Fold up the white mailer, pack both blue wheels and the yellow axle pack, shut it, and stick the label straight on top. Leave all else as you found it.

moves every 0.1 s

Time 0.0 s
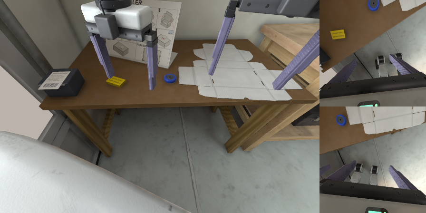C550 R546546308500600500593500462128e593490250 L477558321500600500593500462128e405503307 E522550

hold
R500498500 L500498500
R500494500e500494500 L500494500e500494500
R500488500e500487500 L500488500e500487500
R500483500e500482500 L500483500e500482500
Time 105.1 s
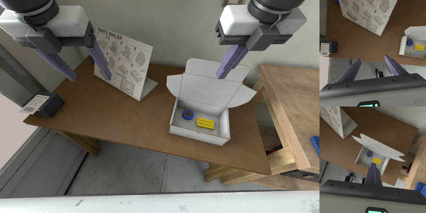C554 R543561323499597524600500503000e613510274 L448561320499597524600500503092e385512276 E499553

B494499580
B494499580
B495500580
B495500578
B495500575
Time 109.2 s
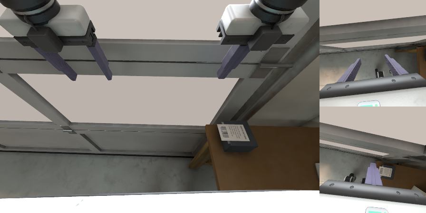C554 R544561323499597524600500503000e612510277 L449560320499597524600500503092e383511272 E499553

R500500500
hold
hold
E490498
E468494
E437487
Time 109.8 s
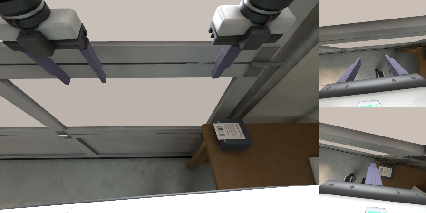C553 R537561326497597524599500510000e608510285 L442561316497597524599500510092e381512263 E495552

E404480
E377474
E358470
E349468
E351468
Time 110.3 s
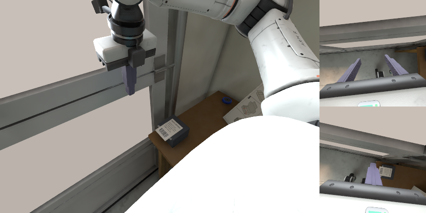C545 R474564328484597518575500566000e556513336 L402564266484597518575500566092e382514188 E459545

E363471
E386476
E417483
E452490
hold
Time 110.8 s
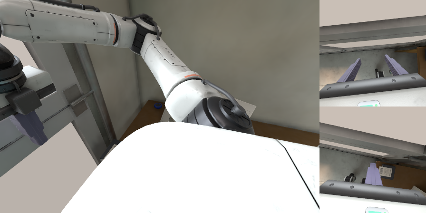C538 R423567297476597507527500596000e487516349 L397567206477597506527500596092e423517129 E426538

hold
hold
hold
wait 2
R503507506500503500540
R507515514501507500540
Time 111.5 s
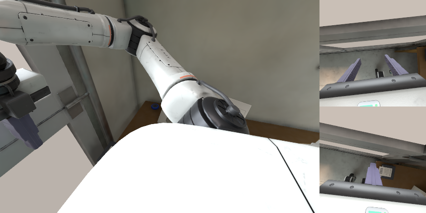C538 R421567295476597506525500597000e484517349 L397567203477597506524500597092e426517127 E424537

R511524524501511501540
R514531531501515501540
R517536535502517500540
R518537535502517500540
R517537535502517501535
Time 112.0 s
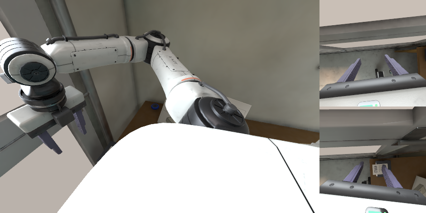C538 R429585312478596515551498586080e495526356 L397567203477597506524500597092e426517127 E424537

R517536536502517501500
R518536536502517500500e525513507
R518536536502517500500
R518534536502518501500
R520531539503518501500
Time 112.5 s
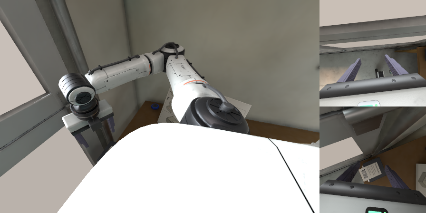C538 R439604332484596525576496565095e510534360 L397566203477597506524500597092e426517127 E424537

R521525542503517501500
R522518545502517500500
R523512548502517500500
R523509548502517501500
R523509548502517501500
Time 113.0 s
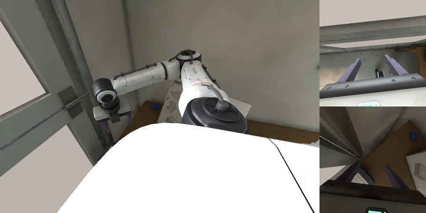C538 R451614357492594532593495536095e526540360 L397566203477597506524500597092e426517127 E424537

R523509548502517500500
R523509548503517500500
R523509548503517501500
R524509548502517501500
R523508548502517501500
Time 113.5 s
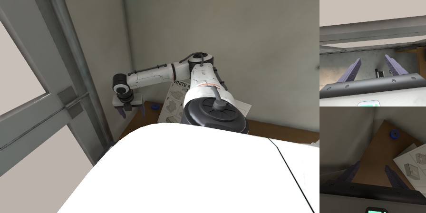C538 R464619383502593536600496504095e535541359 L397566203477597506524500597092e426517127 E424537

R523508547502517501500
R523509547503517501500
R524509547503517500500
R523509547502517500500
R523509547502517501500
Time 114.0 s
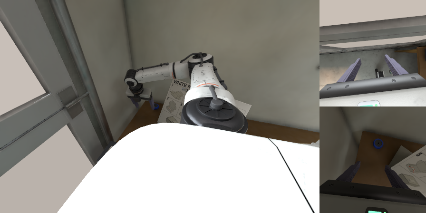C538 R476624409514592537596497472095e535541359 L397566203477597506524500597092e426517127 E424537

R522509547503517501500
R522508546503517501500
R521508543502515501500e475499503 Le500500500
R517506534502512500500
R510502524502508500500
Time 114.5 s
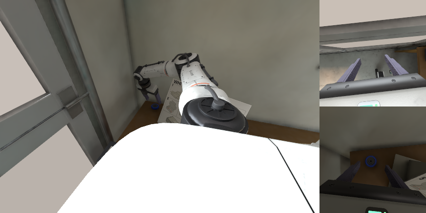C538 R488629433523591534583499445095e523542361 L397567203477597506524500597092e426517127 E424537

R505503511501504500500
hold
R500500500
hold
R499501500500500500496
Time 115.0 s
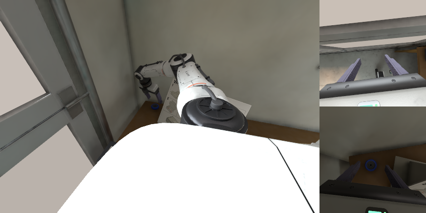C538 R489629436524591534581500442095e521542361 L397567203477597506524500597092e426518127 E424537

R499509502
R500518505500500500496
R500528507501500500500
R499534506
R499529503500500500496
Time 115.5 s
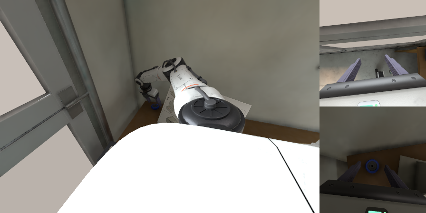C538 R489641438525591534581500442091e513547360 L397567203477597506524500597092e426518127 E424537

R500520501
R500510500500500500496
R500503500
hold
R500500500500500500496
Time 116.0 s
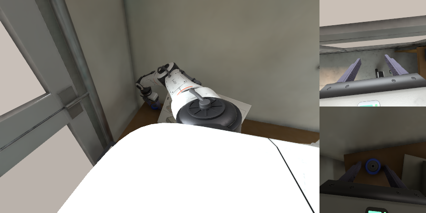C538 R489646438525591534581500442087e509550360 L397567203477597506524500597092e426518127 E424537

hold
R500500500500500500496
hold
R500500500500500500496
hold
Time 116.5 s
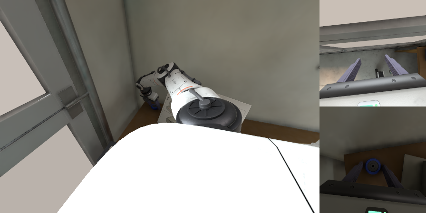C538 R489646438525591534581500442075e509550360 L397567203477597506524500597092e426518127 E424537

R500500500500500500496
hold
R500500500500500500496
hold
R500500500500500500496
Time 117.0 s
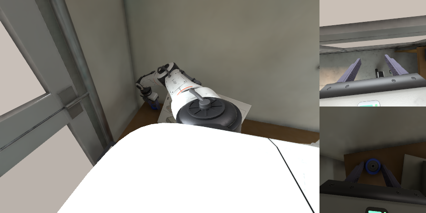C538 R489646438525591534581500442067e509550360 L397567203477597506524500597092e426518127 E424537

hold
R500500500500500500496
hold
R500500500500500500496
hold
R500500500500500500496
hold
R500500500500500500505
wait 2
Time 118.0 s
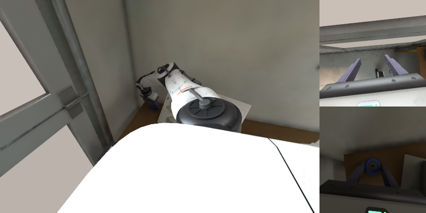C538 R489646438525591534581500442060e509550360 L397567203477597506524500597092e426518127 E424537

R500491500
R500482499
R498479495500498500500
R496480491500496500500
R493482484500494500500
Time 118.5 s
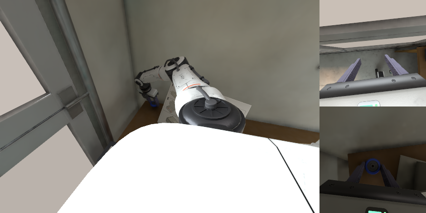C538 R488637435523591536584500445060e516545361 L397567203477597505524500597092e426518127 E424537

R490483476499492500500
R485485466498488499500
R481487457498485499500
R479488453498484499500
R478489452497484499500
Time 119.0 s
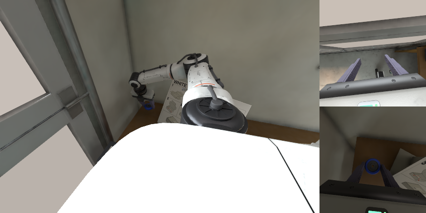C538 R478629414515591539595498468060e532542360 L397567203477597505524500597092e426518127 E424537

R478489452497484499500
R478489452497483499500
R478489452497483499500
R479490452497483499500
R479490452497483499500
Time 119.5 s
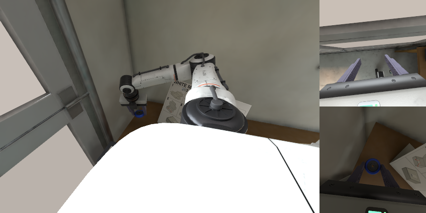C538 R467623388504592538600496500060e537541359 L397567203477597505524500597092e426517127 E424537

R479490452497483499500
R479489451497484499500
R479489451498484499500
R478489452498483499500
R478489452498483499500
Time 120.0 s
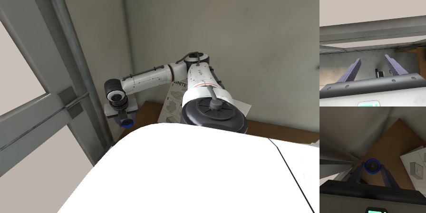C538 R455617362494594534595495531060e531541360 L397567203477597505524500597092e426517127 E424537

R479489452497483499500e477494503 Le500500501
R479488452497483499500
R479484452498483499500
R481483453498483499500
R481477457497483500500
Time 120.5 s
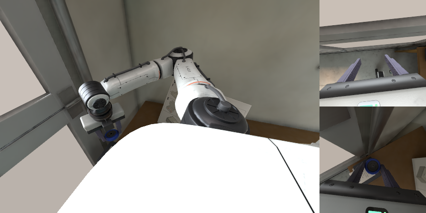C538 R445610338486595529582494557060e517537361 L397567203477597505524500597092e426517127 E424537

R482470460497483500500
R483466462498483499500e473483496
R483464463498484499500e472480494
R483464464498484499500e473481493
R484464465498483499500e475481492
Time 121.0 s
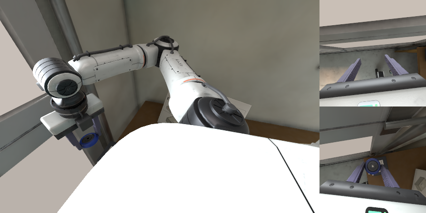C538 R435589316480596519557496582060e502529358 L397567203477597505524500597092e426518127 E424537

R484464464498483499500e475479490
R484464464498483499500
R484465464498484499500
R486467466497485500500
R489474474498488500500
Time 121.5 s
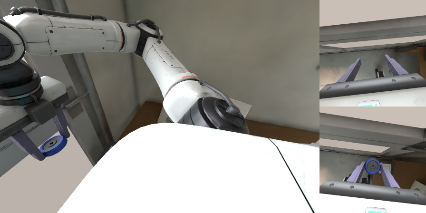C538 R427570297477597508530499595060e488518351 L397567203477597505524500597092e426517127 E424537

R492482483499492500500
R496491491499496500500
hold
hold
hold
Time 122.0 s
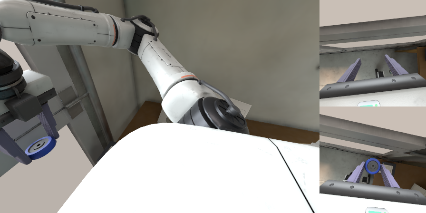C538 R426567293477597506525500597060e485516349 L397567203477597505524500597092e426517127 E424537

hold
B497500495
B491500485
B483500474
L502499501 B477501464
B471501455
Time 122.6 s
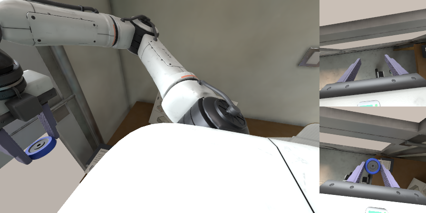C538 R426567293477597506525500597060e489516349 L397567203477597506524500597092e426517128 E424537

B466502447
R501499501 B462502440
L501499501 B458503433
B454503428
B452503424
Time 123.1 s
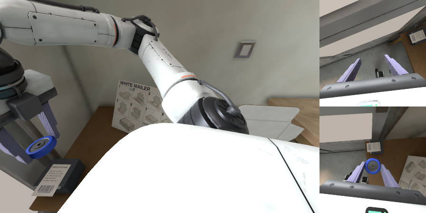C538 R426567294477597506525500597060e492516349 L397567203477597505524500597092e426517129 E424537

R501500500 B451503422
B450504421
B450504421
B452504423
B454503427
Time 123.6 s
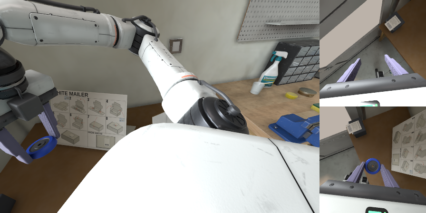C538 R426567294477597506525500597060e485516349 L397566203477597505524501597092e425517127 E424537

B457503432
B461502438
B465502445
R499500499 B470501453
B476501461
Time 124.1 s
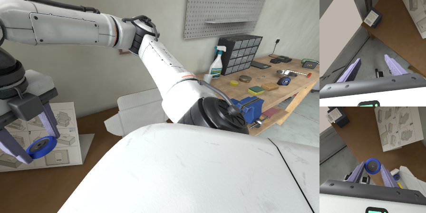C538 R426567294477597506525500597060e489516349 L397566203477597505524501597092e425517128 E424537

L499501499 B482501471
R498500500 B489500482
R498500499 B496500492
L499500499 B499500494
B499500487
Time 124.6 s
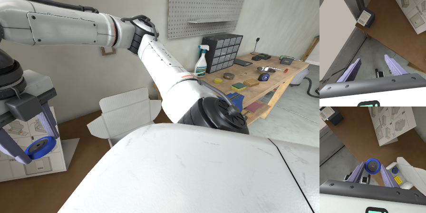C538 R426567293477597506525500597060e485516349 L397567203477597505524500597092e426518127 E424537

B498500475
B497500463
R501500501 L500500502 B496500453
B495500445
B494500437
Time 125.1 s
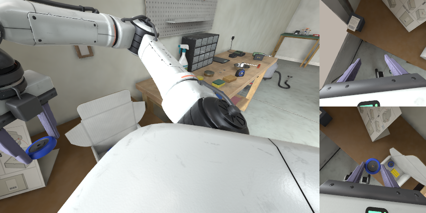C538 R426567293477597506525500597060e485516349 L397567203477597506524500597092e426517127 E424537

B494500431
B494500426
R500500501 B493501424
L500500501 B493501422
B493501422
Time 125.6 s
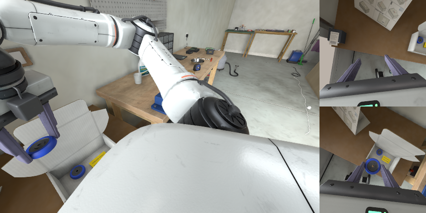C538 R426567294477597506525500597060e490516350 L397567203477597505524500597092e423517130 E424537

B494500424
B494500428
B494500433
B495500439
B496500447
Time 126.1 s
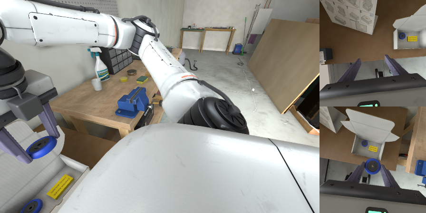C538 R426567294477597506525500597060e485516349 L397567203477597505524500597092e425517127 E424537

L500500499 B496501456
R499500499 B497501465
B498500476
L499500499 B499500488
R499500499 L499500499
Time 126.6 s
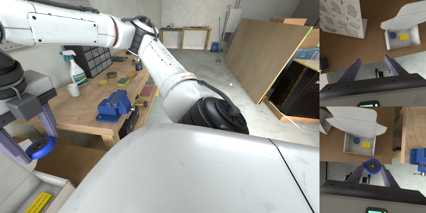C538 R426567293477597506525500597060e485516349 L397567203477597505524500597092e425517127 E424537

hold
hold
R500500501
hold
hold
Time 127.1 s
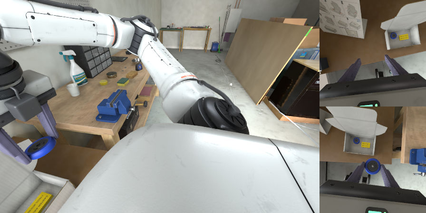C538 R426567293477597506525500597060e485516349 L397567203477597506524500597092e426518127 E424537

hold
E507501
E527504
E556508
E589513
E618518
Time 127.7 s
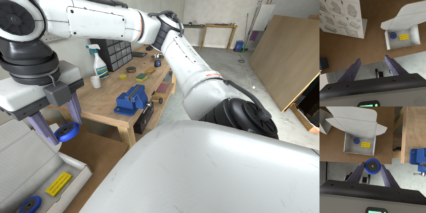C540 R440566307478597511543500590060e509515349 L395566223478597510543500590092e408517143 E436539

E639522
E650523
E651523
E641522
E621519
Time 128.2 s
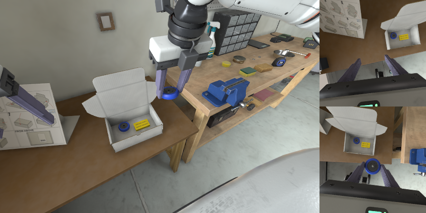C546 R513564326492597523594500534060e593512308 L423563299492597522594500534092e376514232 E480546

E592514
E558509
hold
hold
hold
